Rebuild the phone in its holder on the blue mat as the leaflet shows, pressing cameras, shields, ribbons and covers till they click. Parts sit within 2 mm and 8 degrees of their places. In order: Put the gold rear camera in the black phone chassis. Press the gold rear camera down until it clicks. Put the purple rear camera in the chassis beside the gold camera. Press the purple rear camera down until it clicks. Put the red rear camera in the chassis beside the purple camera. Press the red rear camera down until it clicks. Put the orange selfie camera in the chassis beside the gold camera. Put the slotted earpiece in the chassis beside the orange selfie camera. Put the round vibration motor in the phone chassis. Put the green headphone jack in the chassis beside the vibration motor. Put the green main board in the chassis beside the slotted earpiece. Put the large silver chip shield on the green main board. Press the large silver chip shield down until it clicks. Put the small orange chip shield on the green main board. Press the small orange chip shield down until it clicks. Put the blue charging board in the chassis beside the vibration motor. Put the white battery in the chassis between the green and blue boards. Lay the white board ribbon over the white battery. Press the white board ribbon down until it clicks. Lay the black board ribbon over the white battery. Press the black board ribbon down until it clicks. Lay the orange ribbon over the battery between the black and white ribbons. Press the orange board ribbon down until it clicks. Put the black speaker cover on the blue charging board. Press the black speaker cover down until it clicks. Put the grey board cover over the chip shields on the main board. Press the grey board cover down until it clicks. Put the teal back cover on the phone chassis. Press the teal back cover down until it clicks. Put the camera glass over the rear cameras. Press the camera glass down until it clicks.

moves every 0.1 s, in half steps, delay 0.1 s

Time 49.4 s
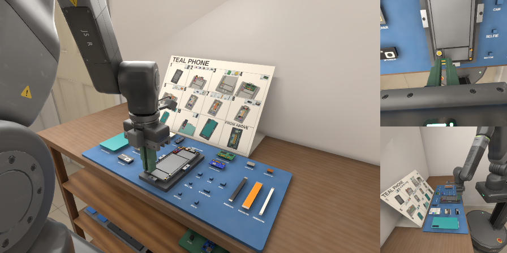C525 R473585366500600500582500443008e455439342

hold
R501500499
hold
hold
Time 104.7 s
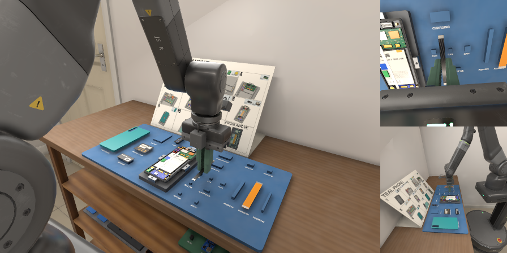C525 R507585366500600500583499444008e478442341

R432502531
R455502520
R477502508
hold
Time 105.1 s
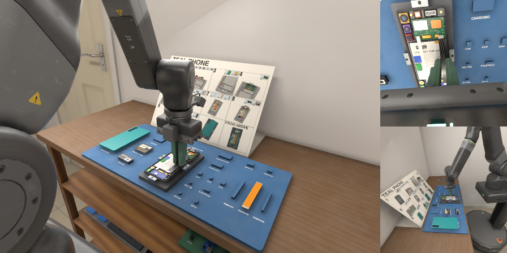C525 R492585373500600499582499443008e468442344

hold
hold
hold
hold
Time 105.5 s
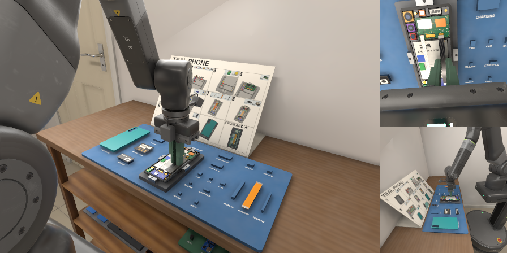C525 R491586374500600500583500444008e467442344

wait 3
R501502499
R501506499
R501506499
R499504499501500499506
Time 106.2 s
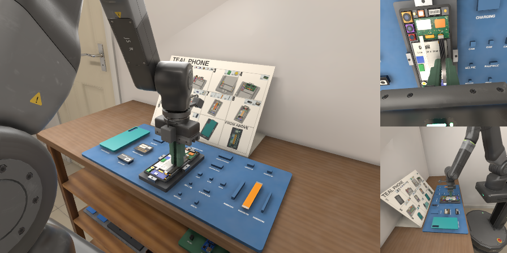C525 R491587374500600500583500444008e467443345

R499502499
hold
hold
hold
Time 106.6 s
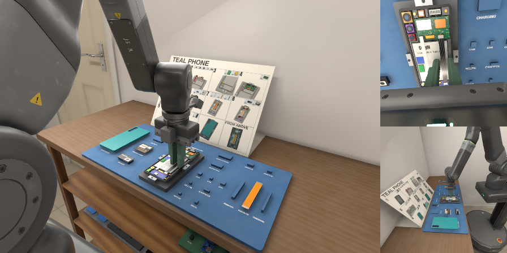C525 R491587374500600500583500444014e467443346

hold
R500494497
R500488497500500500486
R500490497
hold
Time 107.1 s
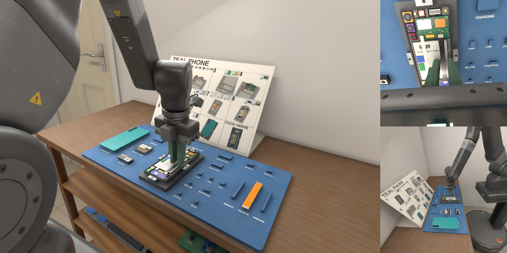C525 R491586374500600500583500444014e467443345

hold
hold
hold
hold
R499502499
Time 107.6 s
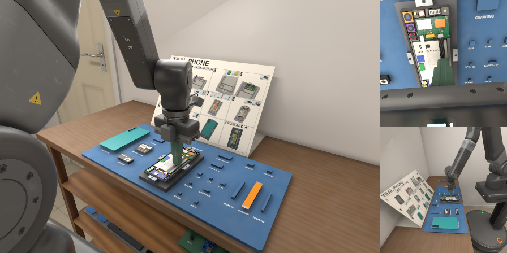C525 R491586374500600500583500444000e467442344

R499506499
R500512497
R500516497
R500514497
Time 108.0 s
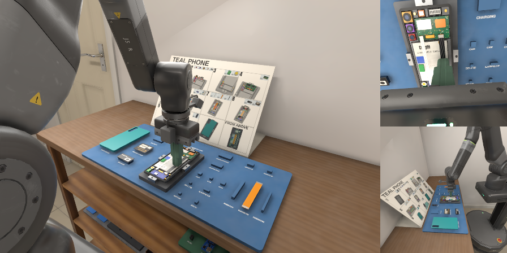C525 R491587374500600500583500444000e467443345

R500514497
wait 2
R500500497
R504490496499502501525
R520486486
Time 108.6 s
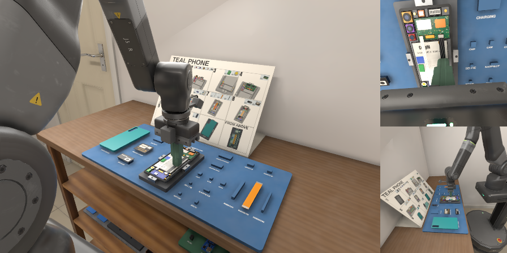C525 R491587374500600500582500443000e467443345

R540490477
R561494465
R576496458
R584498454
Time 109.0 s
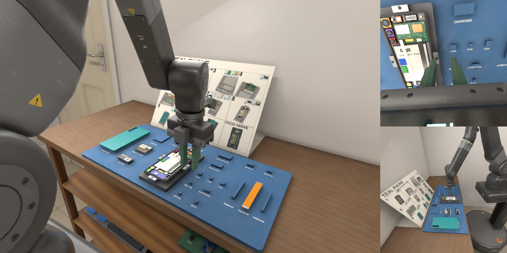C525 R502585368499600500582500443025e473442342

R584502454
R584506454
R584508456
R584510456500498497500
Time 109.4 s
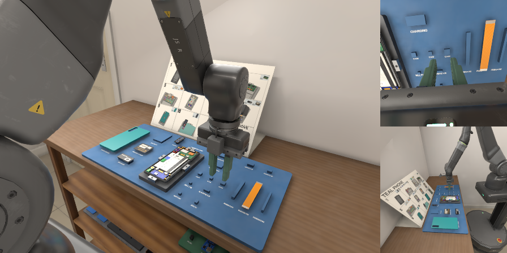C525 R520586358499600500582501443025e486443337

R581512456
R562512463
R542508475
R518502487
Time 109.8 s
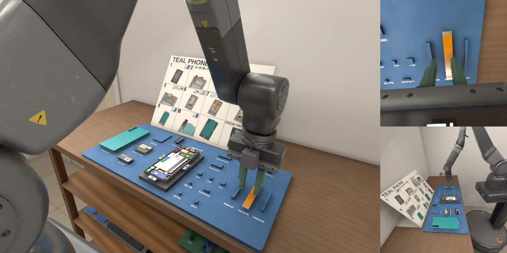C525 R536589350500600500583500444025e498446333

R504500496
hold
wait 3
R497498500
hold
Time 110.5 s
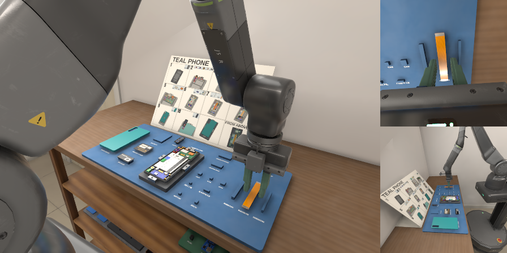C525 R538589349500600500583500444025e500447333

hold
hold
R499506501
R497512503
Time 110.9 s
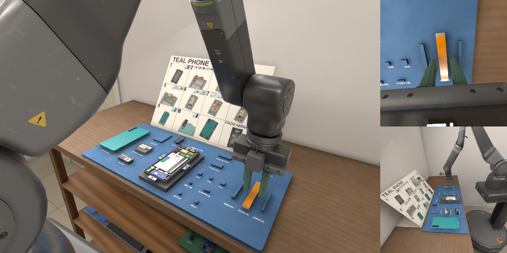C525 R538589349500600500583500444025e500447333

R497512503
R497506500
R499502499
hold
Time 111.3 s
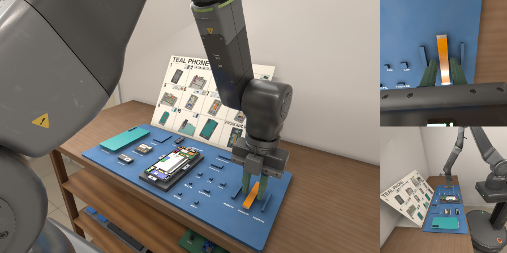C525 R537591350500600500583500444025e501449334

R499500499500500500486
hold
hold
R499498499
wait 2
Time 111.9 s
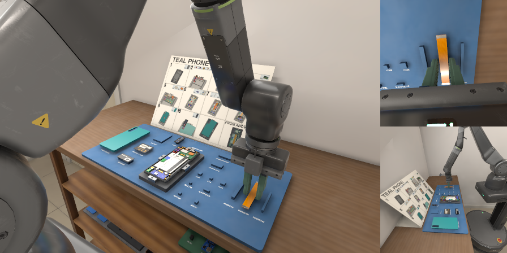C525 R537592350500600500583500444015e501449335

hold
R497498500500500500495
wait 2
R497488500
R493480501
R477480511
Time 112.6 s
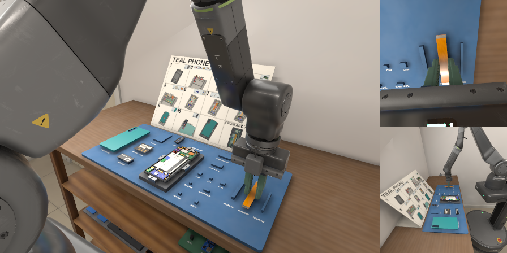C525 R537591350500600500583500444015e501448334

R456486521
R432486534
R415484542
R408486546
